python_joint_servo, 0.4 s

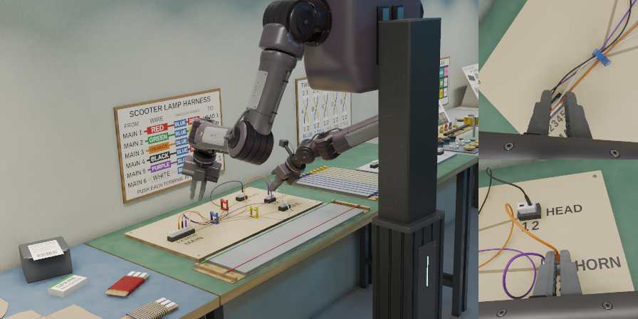R joints -1 17 -35 81 10 -29 28, 519 -115 844, 70 13 -70, 12 -99 -6, 4. L joints 1 24 -14 94 -38 -65 9, 492 233 904, 34 4 -94, -69 -67 -28, 15. Torso joints 919. Base. Camera -939 1242 1442, 75 -62 -24, -65 -76 -5
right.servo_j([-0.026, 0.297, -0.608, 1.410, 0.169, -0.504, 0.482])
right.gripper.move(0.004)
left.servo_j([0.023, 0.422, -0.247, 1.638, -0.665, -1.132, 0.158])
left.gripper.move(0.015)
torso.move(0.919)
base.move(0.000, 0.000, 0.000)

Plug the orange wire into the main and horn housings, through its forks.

right.servo_j([-0.004, 0.273, -0.650, 1.346, 0.239, -0.491, 0.433])
right.gripper.move(0.000)
left.servo_j([0.029, 0.418, -0.247, 1.631, -0.667, -1.133, 0.157])
